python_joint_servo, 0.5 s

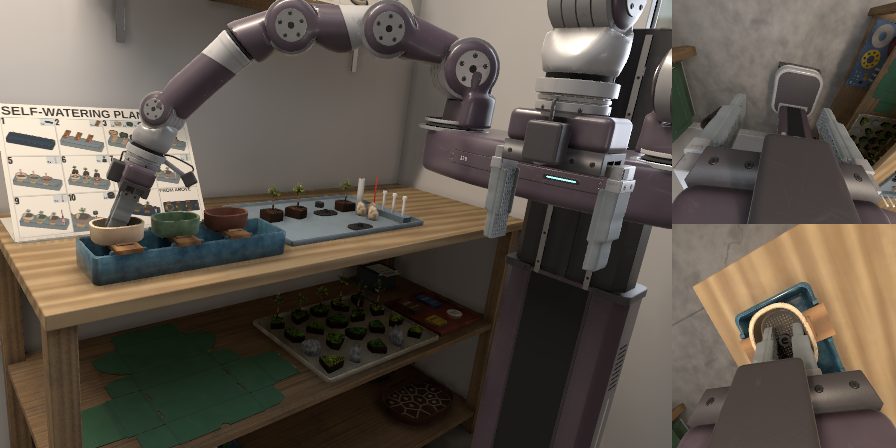R joints 37 72 10 53 19 26 -37, 566 -527 88, 36 -9 -93, -26 -97 -1, 23. L joints -4 13 21 116 0 30 4, 379 167 251, 0 0 -100, 0 -100 0, 94. Torso joints 842. Base. Camera 850 383 380, -65 -71 -27, -76 65 10
right.servo_j([0.643, 1.255, 0.170, 0.926, 0.335, 0.460, -0.652])
right.gripper.move(0.023)
left.servo_j([-0.067, 0.223, 0.367, 2.030, -0.001, 0.521, 0.067])
left.gripper.move(0.094)
torso.move(0.842)
base.move(0.000, 0.000, 0.000)

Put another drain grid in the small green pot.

right.servo_j([0.660, 1.110, 0.201, 1.044, 0.327, 0.459, -0.632])
left.servo_j([-0.066, 0.221, 0.367, 2.032, -0.001, 0.520, 0.067])
